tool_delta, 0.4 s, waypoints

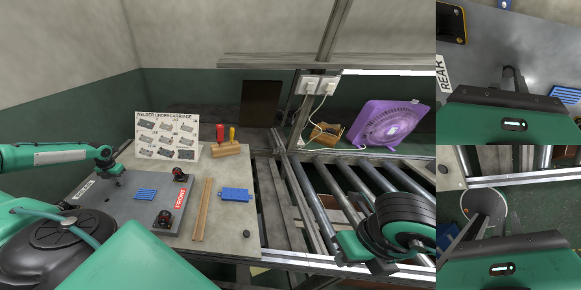R 320 457 122, 0 100 0, 100 0 -1, 13. L -505 588 481, -1 100 1, 100 1 -10, 26. Base. Camera 642, 0 59 81, 100 0 0

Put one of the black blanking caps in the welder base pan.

R500500500 L499500500499500500516 B500500500
